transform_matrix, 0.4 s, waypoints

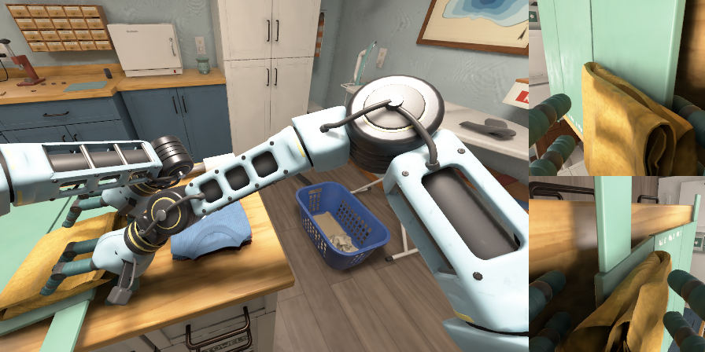R 395 208 890, 1 81 -59, 1 59 81, 76, tips 18 -46 131, 19 46 131, -19 46 131, -19 -45 131. L 521 222 907, 1 81 -58, -1 -58 -81, 68, tips 18 42 131, 19 -42 131, -19 -42 131, -19 42 131. Base. Camera 137 -26 1252, 76 -24 -60, -30 -95 0
right matrix: -1.000 0.011 0.011 0.395 0.015 0.588 0.809 0.208 0.003 0.809 -0.588 0.890; gripper: 0.076; thumb: 0.018 -0.046 0.131; index: 0.019 0.046 0.131; middle: -0.019 0.046 0.131; ring: -0.019 -0.045 0.131
left matrix: 1.000 -0.009 0.008 0.521 -0.012 -0.585 0.811 0.222 -0.002 -0.811 -0.585 0.907; gripper: 0.068; thumb: 0.018 0.042 0.131; index: 0.019 -0.042 0.131; middle: -0.019 -0.042 0.131; ring: -0.019 0.042 0.131
base: 0.000 0.000 0.000

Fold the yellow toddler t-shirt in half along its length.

right matrix: -1.000 0.009 0.013 0.410 0.016 0.600 0.800 0.207 0.000 0.800 -0.600 0.891; ring: -0.019 -0.046 0.132
left matrix: 1.000 -0.001 0.007 0.520 -0.007 -0.590 0.807 0.222 0.003 -0.807 -0.590 0.907; middle: -0.019 -0.043 0.131; ring: -0.019 0.042 0.132
